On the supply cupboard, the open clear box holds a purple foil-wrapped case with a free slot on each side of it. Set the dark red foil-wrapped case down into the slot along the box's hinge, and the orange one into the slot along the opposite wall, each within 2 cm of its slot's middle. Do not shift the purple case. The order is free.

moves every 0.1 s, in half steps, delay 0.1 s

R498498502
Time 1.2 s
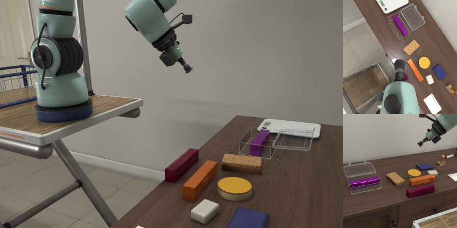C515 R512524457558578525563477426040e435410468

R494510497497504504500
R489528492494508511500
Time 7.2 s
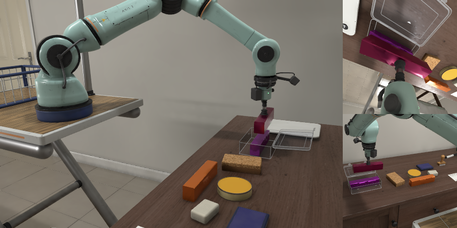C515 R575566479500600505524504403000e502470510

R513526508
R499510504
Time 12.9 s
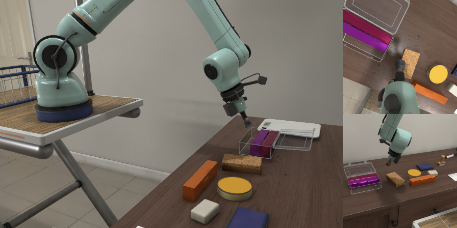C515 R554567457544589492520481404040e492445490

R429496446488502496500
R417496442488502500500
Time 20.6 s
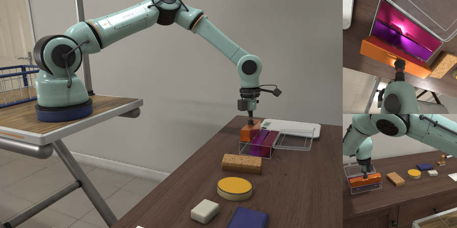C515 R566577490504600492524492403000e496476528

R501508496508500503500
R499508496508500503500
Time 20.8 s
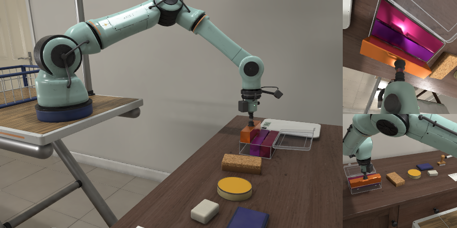C515 R566578490502600494524494403000e497476526

R498508498506500501500
R498510498504500501500
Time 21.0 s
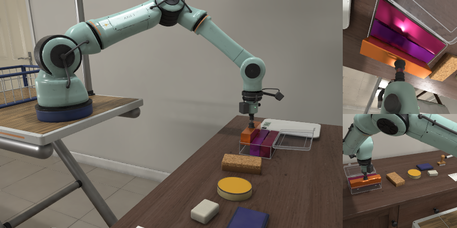C515 R566579490500600497525497403000e498476524

R498510500504500501500
R498508500
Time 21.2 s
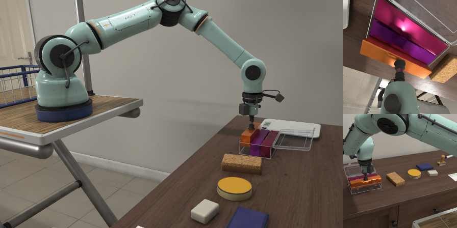C515 R566581489500600499525499403000e499477523

R498508498
R498510498
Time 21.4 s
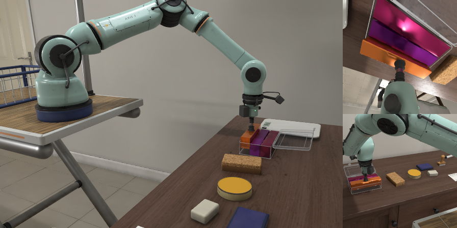C515 R566582489500600500525500403000e499477523

R500510500
R500508500
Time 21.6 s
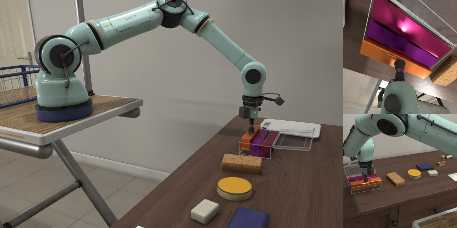C515 R566583489500600500525500403000e500478522

R498508500
R498508500
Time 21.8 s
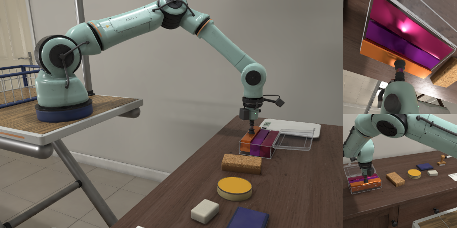C515 R567584489500600500525500403000e500479522

R498508502
R498504502
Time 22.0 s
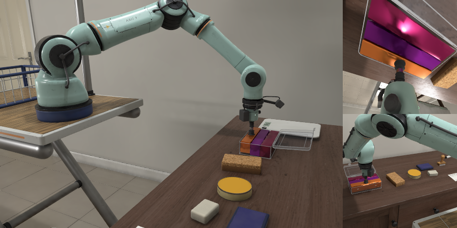C515 R567585489500600500525500403000e501480522

hold
R498498500
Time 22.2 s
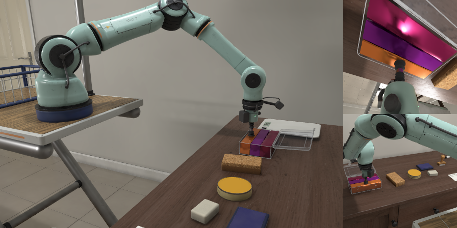C515 R566586489500600500525500403000e501480522

hold
R498498500500500500530
hold
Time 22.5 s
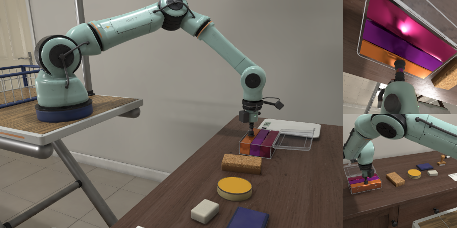C515 R566586489500600500525500403000e501480522

hold
hold
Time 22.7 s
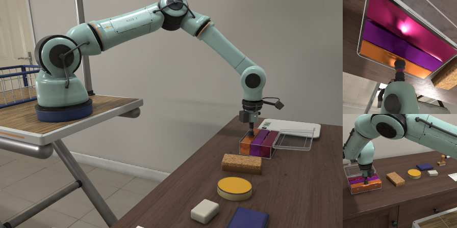C515 R566586489500600500525500403040e501480522

hold
hold
R498490500500500498500
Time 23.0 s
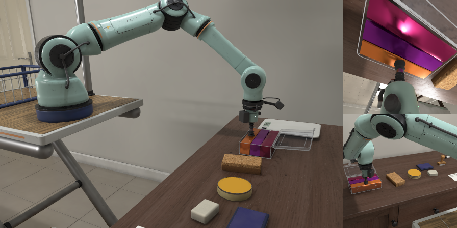C515 R566586489500600500525500403040e501480522

R494466499499500494500
R490442499500500486500
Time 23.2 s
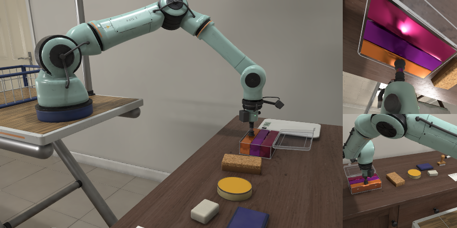C515 R566585489501600500525500403040e500480522

R482432500503500476500
R476434499502500470500
